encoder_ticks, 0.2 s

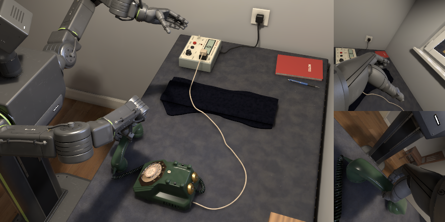R joints 102 -1 -114 90 135 -67 -113, 354 100 79, 15 15 -98, -99 -5 -16, 26, tips 12 19 104, 17 57 105, 3 58 105, -11 57 103, -23 72 92. L joints 16 109 15 130 -115 69 -27, 479 354 432, 87 -34 -36, -29 -94 17, 81, tips 13 10 103, 18 -89 104, 3 -89 105, -11 -90 102, -24 -88 86. Torso joints 604. Camera 846 -674 1099, -27 66 -70, 94 34 -4
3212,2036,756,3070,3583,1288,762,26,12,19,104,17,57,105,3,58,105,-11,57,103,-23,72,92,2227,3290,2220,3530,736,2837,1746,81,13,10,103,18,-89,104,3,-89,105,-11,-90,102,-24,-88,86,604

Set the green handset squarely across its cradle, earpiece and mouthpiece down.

3245,2059,777,3099,3603,1299,828,11,16,54,89,17,37,98,4,46,101,-10,49,100,-23,72,93,2229,3290,2220,3531,736,2838,1746,81,13,10,103,18,-89,104,3,-89,105,-11,-90,102,-24,-88,86,604
